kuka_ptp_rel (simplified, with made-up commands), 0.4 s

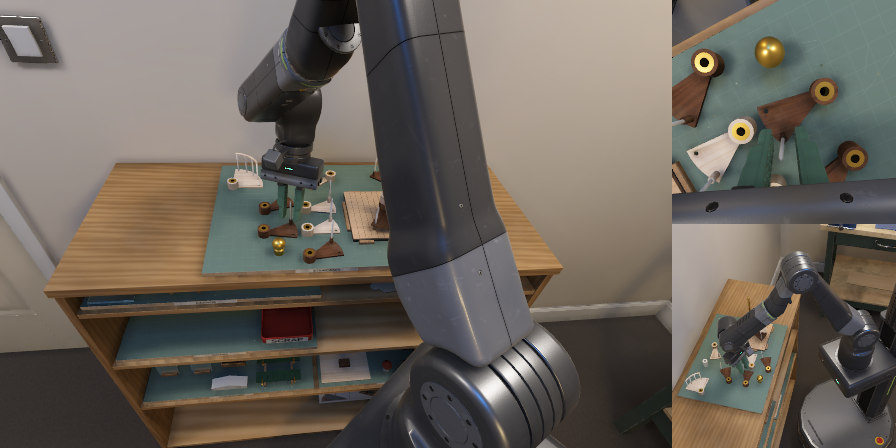R joints 12 44 84 10 61 42, 519 -132 908, -11 18 -98, 87 50 0, 20. Torso joints 474. Base. Camera 75 242 1409, 48 -57 -67, -72 -69 7

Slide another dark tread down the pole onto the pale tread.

PTP_REL {A1 0.04, A2 -0.05, A3 0.03, A4 0.00, A5 0.08, A6 -0.04}
GRIP(0.0)
